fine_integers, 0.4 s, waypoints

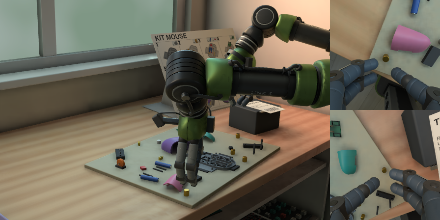R 454 -64 117, 0 -1 -100, -46 -89 0, 14, tips 0 -16 145, 12 15 146, -12 15 146. L 338 340 59, 0 0 -100, 31 -95 0, 19, tips 0 17 145, 12 -18 146, -12 -18 146. Base. Camera -137 1069 457, 58 -77 -29, -79 -61 3
45368,-6429,11666,30481,-7385,83,1393,0,-1627,14517,1151,1477,14635,-1151,1476,14635,33832,33973,5857,31003,4897,34,1854,0,1741,14487,1152,-1823,14602,-1151,-1823,14602,0,0,0

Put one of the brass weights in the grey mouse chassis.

45380,-6426,11644,30485,-7386,92,1444,0,-1654,14525,1151,1485,14642,-1152,1484,14642,33821,34054,5107,31019,4927,54,93,0,1109,14333,1152,-1257,14478,-1151,-1257,14478,7,-23,-1
